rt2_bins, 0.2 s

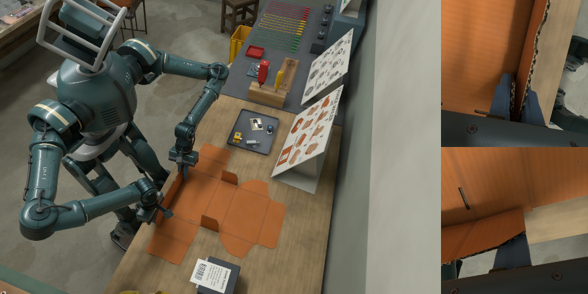R 382 -209 37, 0 1 -100, 14 -99 -1, 0. L 367 12 34, 10 -29 -95, -99 -14 -6, 11. Base. Camera 804 -584 1100, -27 58 -77, 88 47 5

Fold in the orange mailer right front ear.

0 147 133 128 128 128 128 253 128 128 128 128 128 128 240 128 128 128
